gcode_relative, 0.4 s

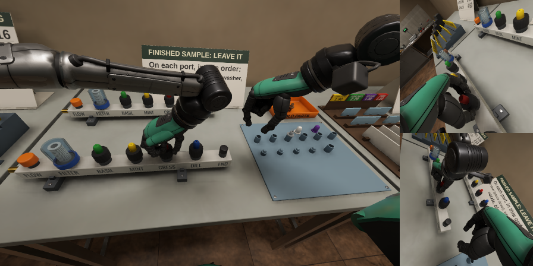R 368 -260 171, 0 0 -100, 82 57 0, 13, tips 15 27 124, 15 66 126, 7 43 74, -10 40 66, -22 39 59. L 426 -44 82, 0 -1 -100, -36 -93 1, 30, tips 16 -25 124, 24 -70 125, 6 -69 124, -10 -40 64, -21 -39 57. Base. Head -19 36. Camera 150 -29 407, 67 -26 -69, -32 -95 5

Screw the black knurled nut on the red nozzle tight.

T1 G91 G1 X0.0 Y0.0 Z0.0 A0.0 B0.0 C0.0 S13.3
T2 G91 G1 X-0.8 Y-0.2 Z-1.1 A0.0 B0.0 C-44.7 S13.8
T2 M100 (thumb) 0.9 -8.3 -5.5
T2 M100 (index) -0.6 7.0 -2.4
T2 M100 (middle) -0.8 5.9 -2.6
T2 M100 (ring) 0.1 0.1 -4.3
T2 M100 (little) 0.2 -0.7 -2.6
